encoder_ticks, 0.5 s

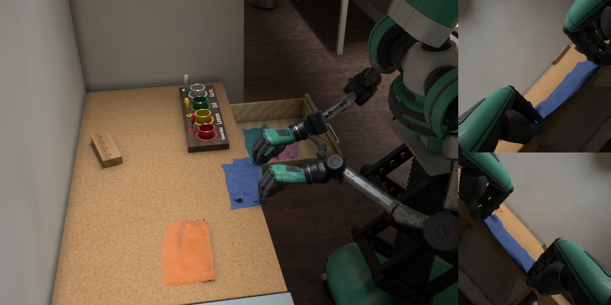R joints 11 37 -39 122 -27 -47 52, 507 -100 816, 59 1 -81, 78 25 58, 0, tips 14 37 125, 17 49 125, 4 47 125, -13 47 122, -27 49 110. L joints 22 34 -49 118 -29 -54 56, 521 64 818, 59 1 -81, -79 24 -57, 0, tips 15 -37 125, 21 -50 126, 4 -47 125, -12 -47 122, -28 -49 109. Torso joints 222. Base. Camera 759 1230 1763, -10 -82 -56, -99 13 -1
2177,2465,1600,3441,1737,1513,2639,0,14,37,125,17,49,125,4,47,125,-13,47,122,-27,49,110,2294,2431,1489,3391,1722,1439,2681,0,15,-37,125,21,-50,126,4,-47,125,-12,-47,122,-28,-49,109,222,0,0,2048

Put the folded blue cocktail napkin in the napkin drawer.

2114,2448,1615,3431,1592,1573,2710,0,17,62,116,20,36,120,5,41,123,-13,47,122,-28,49,110,2242,2428,1488,3380,1579,1485,2757,0,17,-60,116,20,-37,120,5,-42,123,-12,-48,122,-28,-50,109,222,0,0,2048
